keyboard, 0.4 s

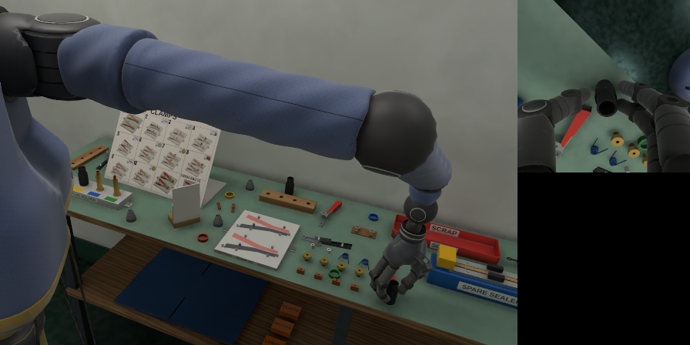R 405 822 851, -4 100 -1, -95 -4 -31, 38, tips 0 -31 177, 15 29 178, -15 29 178. Base. Camera 863, 3 49 87, 100 -6 0

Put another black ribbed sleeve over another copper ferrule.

> f1 x9 thumb 0 5 0 index 0 -5 0 middle 0 -5 0
